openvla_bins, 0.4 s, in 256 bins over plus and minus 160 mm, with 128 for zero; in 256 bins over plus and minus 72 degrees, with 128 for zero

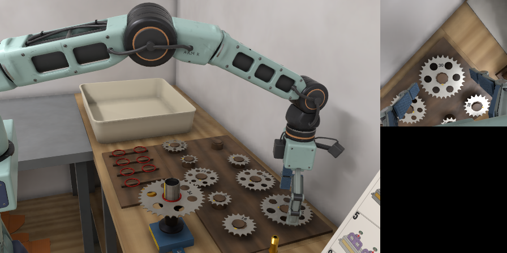R 237 187 892, -3 91 41, -12 40 -91, 133. Base. Camera 574, 3 -91 -41

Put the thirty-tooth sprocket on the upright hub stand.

128 134 134 129 128 128 246 128 128 128
